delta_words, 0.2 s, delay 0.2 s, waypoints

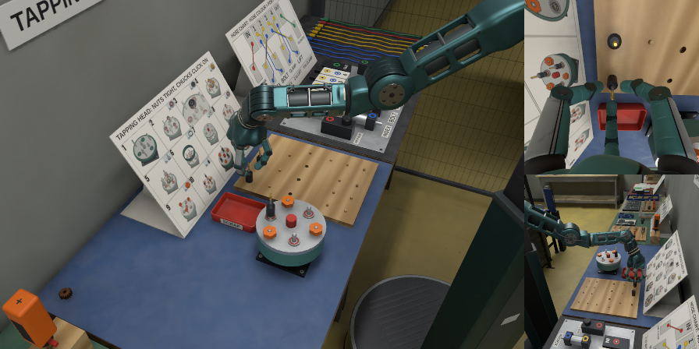R -41 791 892, 0 100 0, 60 0 -80, 31, tips 0 -23 152, 21 12 152, -21 12 153. Base. Camera 846, 0 68 73, 100 1 0

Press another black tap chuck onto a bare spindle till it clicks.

R right 2 down 21 tipaway 0t500500500i499500500m500500500 B500500500
